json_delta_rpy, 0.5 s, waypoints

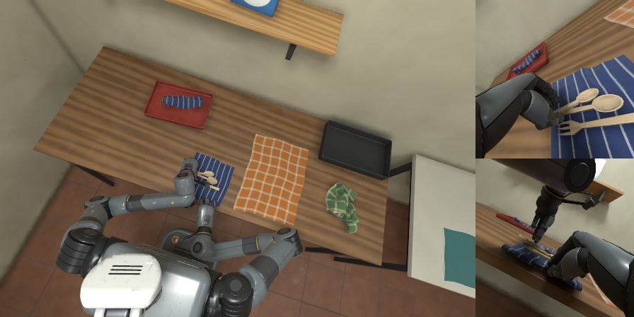R 355 -16 30, 56 27 -78, 81 3 59, 0, tips 15 38 125, 24 50 125, 6 50 125, -14 42 56. L 479 71 43, 0 -1 -100, -96 -29 0, 22, tips 17 -28 124, 25 -66 125, 6 -66 125, -13 -40 66. Base. Camera 201 -104 1146, 35 0 -94, 30 -95 11

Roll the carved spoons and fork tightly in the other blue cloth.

{"right": {"position": {"x": -2.4, "y": -0.9, "z": -5.7}, "rotation": {"roll": 3.6, "pitch": -6.4, "yaw": 2.8}, "thumb": {"thumb_x": 1.8, "thumb_y": 13.3, "thumb_z": -3.9}, "index": {"index_x": -0.8, "index_y": -5.7, "index_z": -2.2}, "middle": {"middle_x": 0.0, "middle_y": -4.1, "middle_z": -2.2}, "ring": {"ring_x": 0.1, "ring_y": -0.1, "ring_z": 0.3}}, "left": {"position": {"x": 0.1, "y": -0.3, "z": -14.0}, "thumb": {"thumb_x": -0.7, "thumb_y": 0.3, "thumb_z": -0.5}, "index": {"index_x": 0.2, "index_y": 0.9, "index_z": -0.9}, "middle": {"middle_x": 0.0, "middle_y": 0.0, "middle_z": 0.2}, "ring": {"ring_x": 0.0, "ring_y": 0.6, "ring_z": 0.1}}, "base": {"forward": 0.2, "left": 0.0, "turn_left": 0.0}}
